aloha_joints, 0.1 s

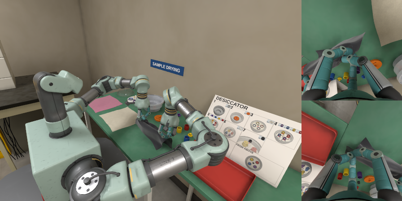R joints 101 27 -82 101 -122 126 121, 473 -98 104, 0 0 -100, -1 100 0, 5, tips 0 4 144, 10 6 140, -12 11 145. L joints 102 31 -82 103 -122 127 120, 470 127 104, 0 0 -100, -1 100 0, 8, tips 0 -21 132, 9 0 139, -6 2 137. Torso joints 247. Base. Camera -9 -499 616, 59 68 -44, 76 -65 3
[1.776, 0.539, -1.432, 1.798, -2.132, 2.208, 2.088, 0.06, 0.000, -0.021, 0.132, 0.009, 0.000, 0.139, -0.006, 0.002, 0.137, 1.768, 0.468, -1.422, 1.762, -2.134, 2.199, 2.117, 0.04, 0.000, 0.004, 0.144, 0.010, 0.006, 0.140, -0.012, 0.011, 0.145, 0.247, 0.000, 0.000, 0.000]

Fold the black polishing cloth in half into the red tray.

[1.840, 0.545, -1.406, 1.831, -2.090, 2.265, 2.098, 0.04, 0.000, -0.020, 0.133, -0.006, 0.003, 0.130, 0.005, 0.003, 0.131, 1.831, 0.473, -1.395, 1.794, -2.092, 2.255, 2.129, 0.10, 0.000, 0.023, 0.129, -0.003, -0.002, 0.132, 0.015, -0.008, 0.125, 0.247, 0.000, 0.000, 0.000]
